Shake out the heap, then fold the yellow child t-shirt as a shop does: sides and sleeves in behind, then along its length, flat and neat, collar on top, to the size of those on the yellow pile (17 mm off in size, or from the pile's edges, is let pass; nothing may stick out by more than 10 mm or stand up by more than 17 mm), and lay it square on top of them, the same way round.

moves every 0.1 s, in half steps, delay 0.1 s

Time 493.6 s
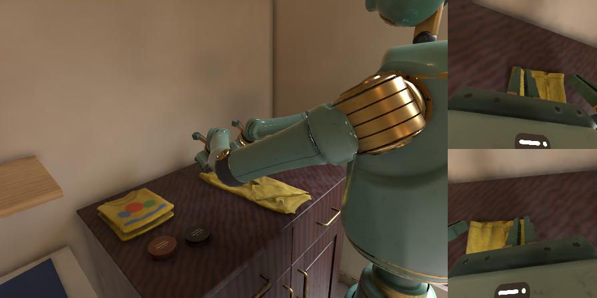C521 R494612517440569540556500583008e598563485 L472612492465573558578488562009e502567387

R502500502500498500500 L498502516499522526500
R502500500 L500500510500514516500
L500498504500506506500
hold
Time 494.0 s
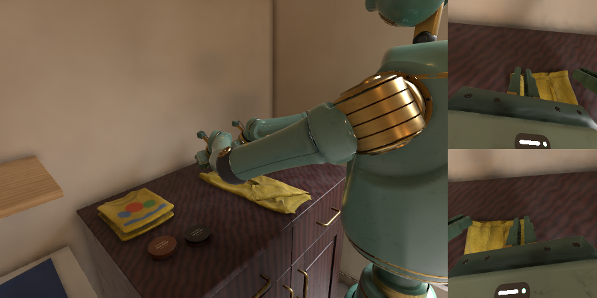C521 R495612517440569539554500584008e599563485 L471612495462569562586501551009e502566389

hold
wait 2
R500508500 L500508500
R500518500 L500518500
R500524500 L500524500
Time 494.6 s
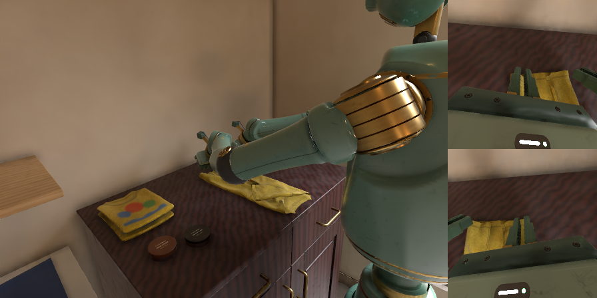C521 R495613517440569539554500584008e599563485 L471613495462569562586501551009e503566389

R500522502 L498524498
R500522502 L498524498
R500522500 L500522500
R500522500 L500522500
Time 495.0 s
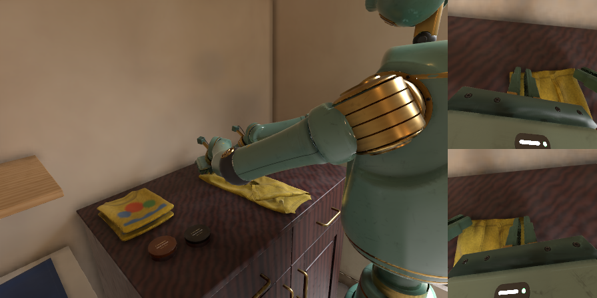C521 R494618518440569539554500584008e597565483 L470619495462569562586501551009e504567390

R502522500 L500520500
R502514500 L498514500
hold
hold
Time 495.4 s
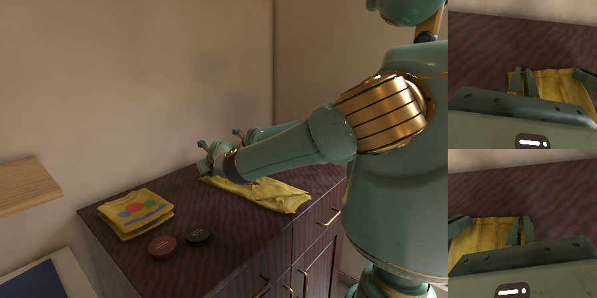C521 R494621518439569539554500584008e596566481 L470621495462569562586501551009e506568392

hold
R506492496 L504494494
R510482492 L508484488
R512474492 L508476486
